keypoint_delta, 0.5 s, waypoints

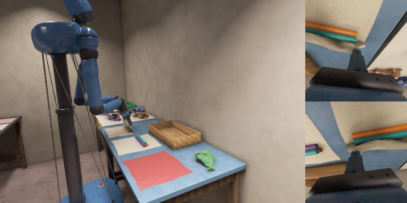R -218 454 1494, 34 93 14, -41 1 91, 2. L -300 453 1680, 34 93 14, -41 2 91, 2. Base. Camera 541, -1 17 99, 100 4 0

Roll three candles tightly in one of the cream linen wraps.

R461523483532485509529485517 L462522484528486516531485508 B500500500
